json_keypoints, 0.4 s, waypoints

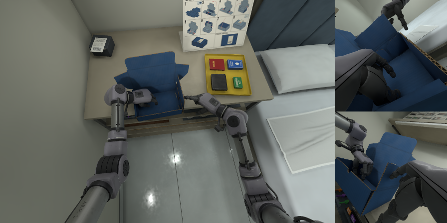R 495 -175 900, 34 51 -79, 69 44 58, 70, tips 15 -12 123, 25 101 125, 5 44 74, -11 40 66, -27 37 60. L 563 28 825, 5 -33 -94, -12 93 -33, 15, tips 15 -25 124, 22 -69 126, 5 -43 74, -11 -40 66, -27 -38 59. Base. Head -9 69. Camera 216 -8 1576, 36 -5 -93, -15 -99 0
{"right": {"points": [453.6, -236.1, 994.7, 463.6, -195.0, 873.8, 525.6, -156.0, 925.5], "thumb": [15.4, -12.5, 122.9], "index": [25.4, 100.6, 125.4], "middle": [5.0, 43.6, 74.2], "ring": [-11.3, 40.1, 65.8], "little": [-27.0, 37.5, 59.7]}, "left": {"points": [557.6, 68.1, 938.0, 560.9, 45.0, 819.0, 565.2, 11.9, 830.8], "thumb": [15.4, -25.4, 124.2], "index": [22.4, -68.5, 125.6], "middle": [5.0, -43.2, 73.8], "ring": [-11.3, -40.0, 66.1], "little": [-27.1, -38.0, 59.2]}, "base": [0.0, 0.0, 0.000], "head": [-0.150, 1.200]}

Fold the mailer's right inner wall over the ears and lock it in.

{"right": {"points": [456.7, -226.8, 1000.4, 468.2, -190.2, 879.4, 524.3, -150.2, 925.1], "thumb": [15.4, -7.5, 123.9], "index": [25.1, 93.4, 126.4], "middle": [5.0, 43.6, 74.3], "little": [-27.0, 37.5, 59.8]}, "left": {"points": [553.4, 69.3, 926.2, 555.2, 54.6, 803.9, 561.8, 3.1, 822.7], "thumb": [11.1, -5.9, 125.3], "index": [22.7, -69.1, 125.7], "middle": [5.0, -43.4, 73.6], "ring": [-11.5, -39.7, 65.6], "little": [-27.2, -38.0, 59.3]}, "base": [0.0, -0.1, 0.000], "head": [-0.149, 1.200]}
